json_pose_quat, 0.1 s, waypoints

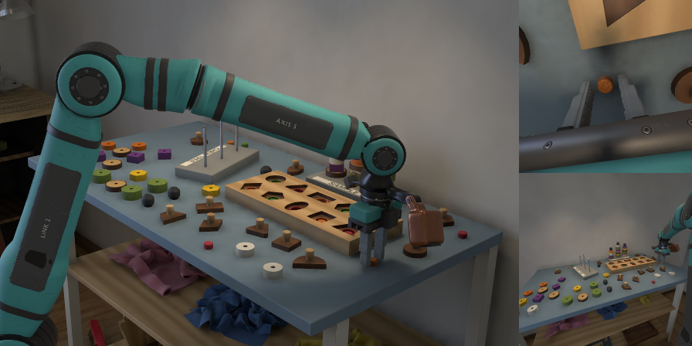R 758 -180 840, 0 1 -100, 90 43 0, 33. Camera 119 -1398 1512, 29 89 -34, 95 -31 1
{"arm": {"position": [0.758, -0.180, 0.840], "rotation": [0.003, -0.534, -0.845, -0.003], "gripper": 0.033}}

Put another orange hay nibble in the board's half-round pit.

{"arm": {"position": [0.758, -0.181, 0.840], "rotation": [-0.001, -0.535, -0.845, 0.000], "gripper": 0.016}}
